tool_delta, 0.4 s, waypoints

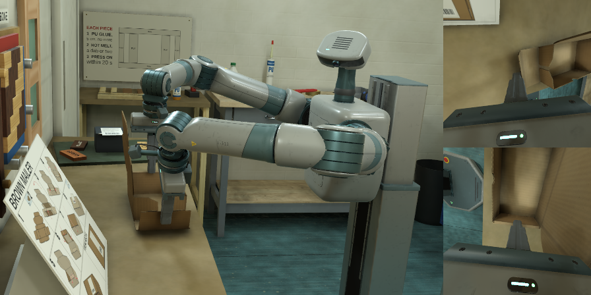R -180 468 1530, -3 100 8, -97 -1 -23, 0. L -105 497 1218, -9 92 37, -21 -38 90, 0. Base. Camera 551, 2 25 97, 100 -6 0

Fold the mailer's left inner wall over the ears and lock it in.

R501499513501500500501 L501542508468500500535 B500500500
